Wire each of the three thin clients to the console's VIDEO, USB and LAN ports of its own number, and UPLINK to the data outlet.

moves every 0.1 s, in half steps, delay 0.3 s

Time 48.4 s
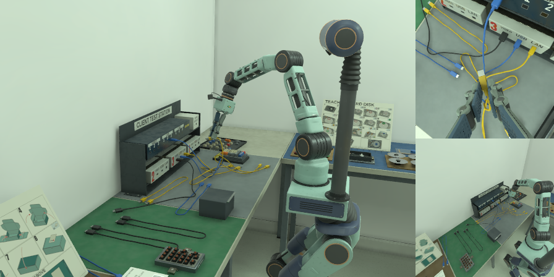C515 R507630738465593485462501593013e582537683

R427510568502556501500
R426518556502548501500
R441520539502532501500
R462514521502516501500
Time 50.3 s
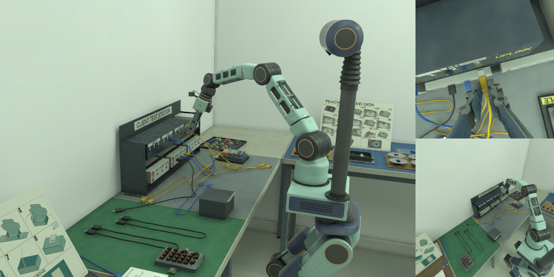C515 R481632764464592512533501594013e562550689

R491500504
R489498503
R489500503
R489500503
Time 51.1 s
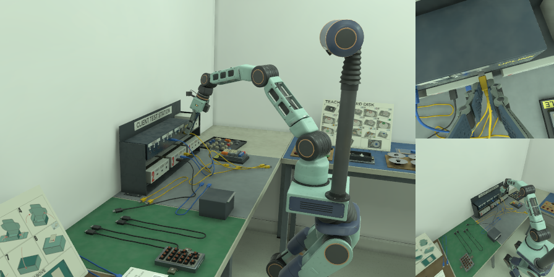C515 R477632765464592513534500594013e560552690

R480500508
R478500507
R476500508
R478500509
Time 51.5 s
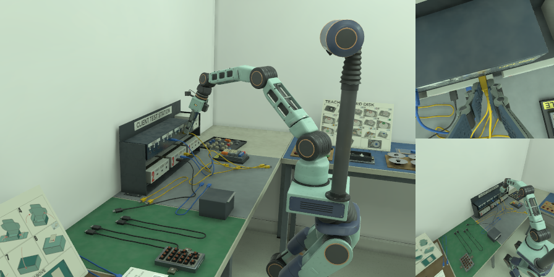C515 R476632765465593512534501594013e559554691

R475500509
hold
hold
R492500503
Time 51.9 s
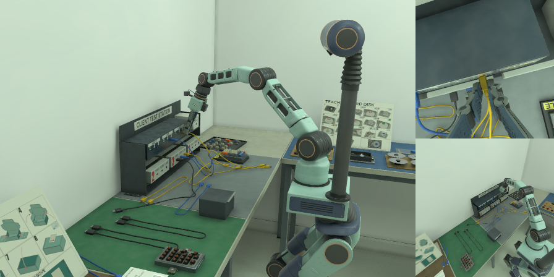C515 R476632765465593512534501594013e557556692

R504502497
R506500497
hold
hold
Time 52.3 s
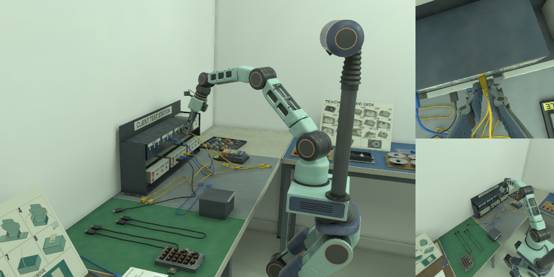C515 R476632765464593513534500594013e558555692

R501498498500500500500
hold
hold
hold
R500500500
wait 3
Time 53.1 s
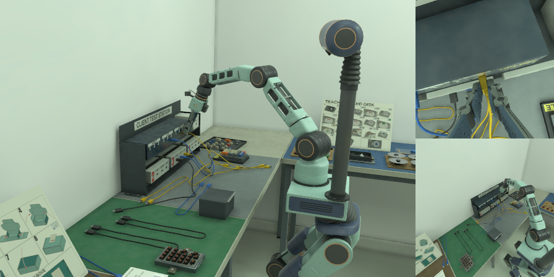C515 R476632765463592514534500594013e559553691

R500498500500500500510
hold
hold
hold
hold
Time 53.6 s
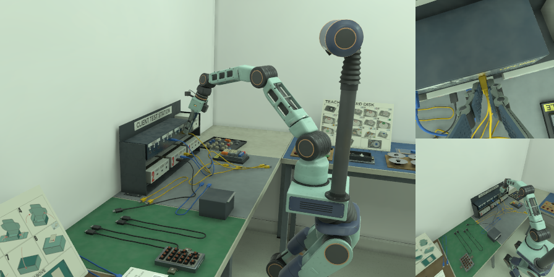C515 R476632765463592513534500594015e559553691

R508494497
R519482494498500499500
R530470491498504499500
R535466489500510500500
R545466487500524500500
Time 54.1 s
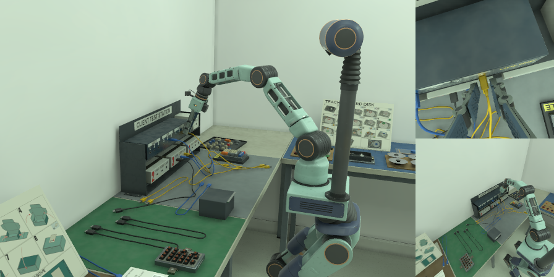C515 R476631765463592513534500594023e559553690

R554470487500540500500
R562480489498552499500
R567496492499558497500
R567512496499562497500
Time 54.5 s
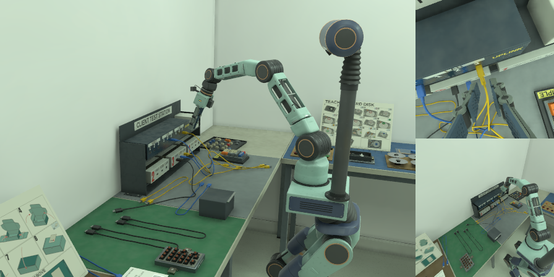C515 R484625763465592516543500590023e565546685

R560522497501562498500
R556532500501564498500
R549538501498564499500
R544542502498566499500
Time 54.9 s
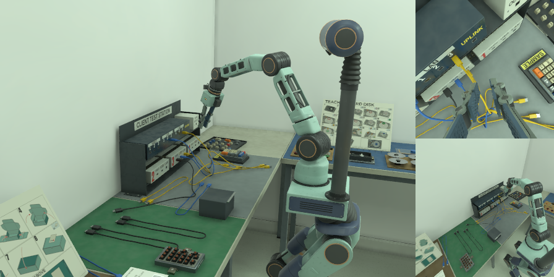C515 R498623761474592529576501565023e568538673

R540544505499564497500
R537546503499564497500
R536548505501564498500
R534552504500562500500
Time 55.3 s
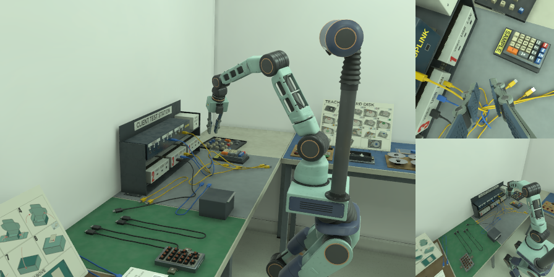C515 R509631761491592537597501523023e564538667

R532554503500564500500
R531558505500564500500
R529562506500564500500
R527566505500560500500
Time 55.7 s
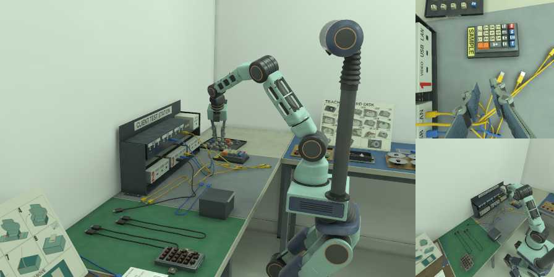C515 R517641762509593537597500476023e554544667

R523566503500554500500
R517558502500544500500
R510544503500528500500
R504526502500514500500
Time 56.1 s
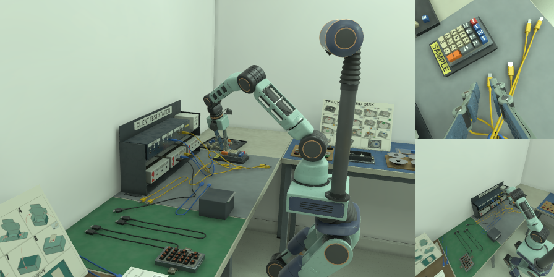C515 R523654763524593528575500434023e543555671

hold
R500502500
hold
hold
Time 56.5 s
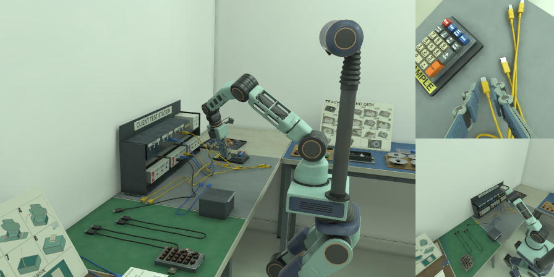C515 R526664764531593522558500418023e538564675

hold
hold
R498500499
hold
R498500499
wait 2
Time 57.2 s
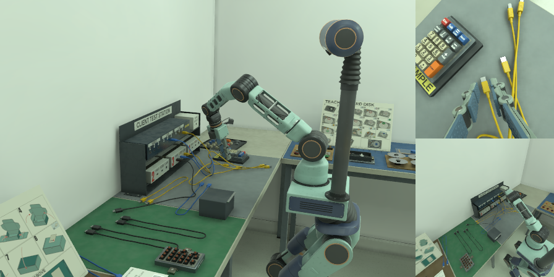C515 R526665764530593522558500418023e538564675

R497502501495498504500
R497504501492498512500
R499508502485496519500
R498510499480494526500
R497510501480494526500
R497510501484496521500
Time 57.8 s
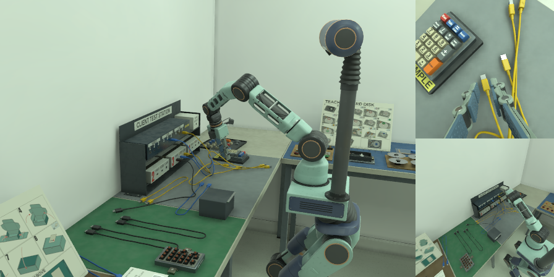C515 R525665764527594519559500419023e539563677

R498520499490498515500
R500532500
R500532500499498502500
R498528499
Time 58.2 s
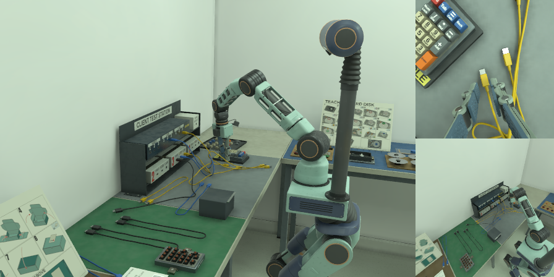C515 R525667764509599507562500421023e547559685

R501522498
R500518500
R500510500
R500504500500500500477
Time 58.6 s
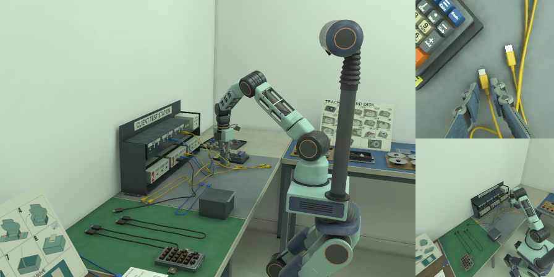C515 R525674764506600505563500422023e548561688

hold
hold
hold
hold
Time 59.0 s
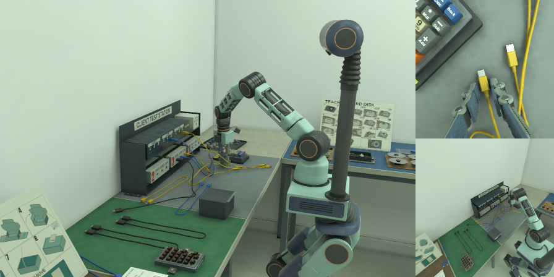C515 R525676763506600505563500422023e547562689

hold
hold
hold
R500486500
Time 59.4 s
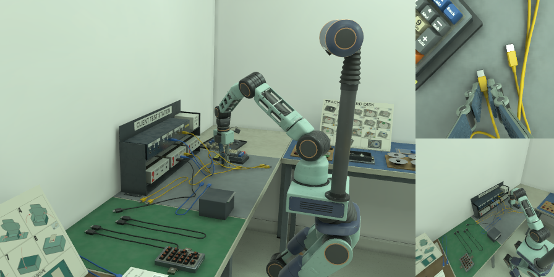C515 R525676763506600505563500422013e547562689

R499472502500496500500
R501466503501484498500
R500464504502472496500
R500458504505456496500
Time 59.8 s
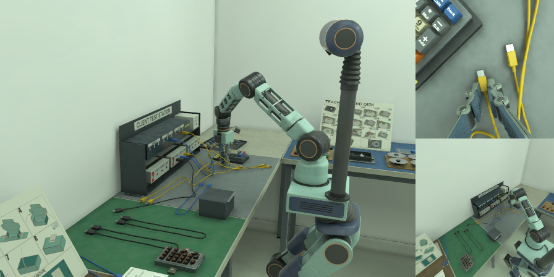C515 R525675763506600505563500422013e547562688

R501456507507444495500
R503456513509436496500
R502460514508436497500
R502462517508436497500
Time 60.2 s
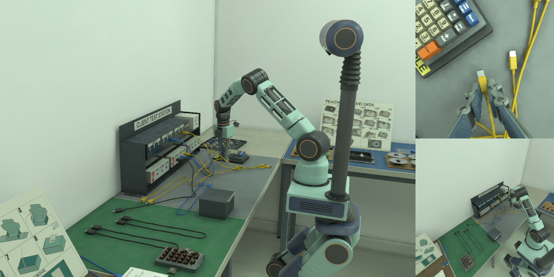C515 R525667764507599508577500436013e550557686

R503466520508434497500
R503470524509434500500
R502472526508434502500
R503474529510434503500
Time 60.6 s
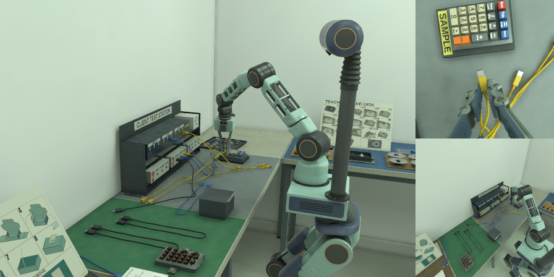C515 R525658767503598518598500479013e556550684

R504478531510434503500
R503484533509436505500
R503488538508434506500
R505492539507434508500
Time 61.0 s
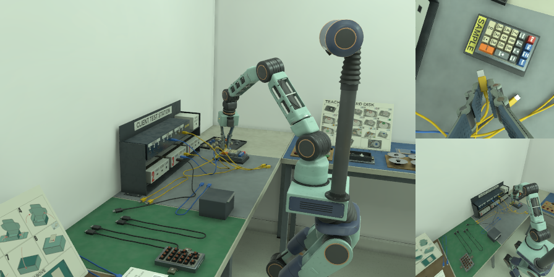C515 R526652773493597524596500529013e566545685

R505496543507434508500
R505500543505438507500
R505502543503444508500
R505502534503458508500
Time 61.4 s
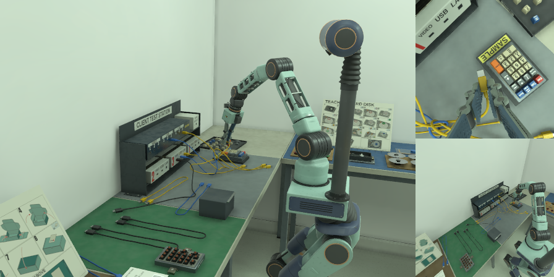C515 R527649781478595522571500570013e577545693

R505502525503474504500
R501502512502488501500
hold
R500500500502500501500
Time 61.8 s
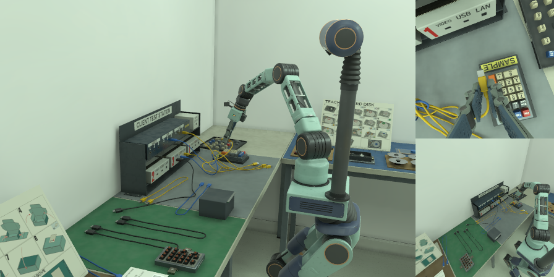C515 R528649790465593513538501593013e585553705

hold
hold
hold
B503499500
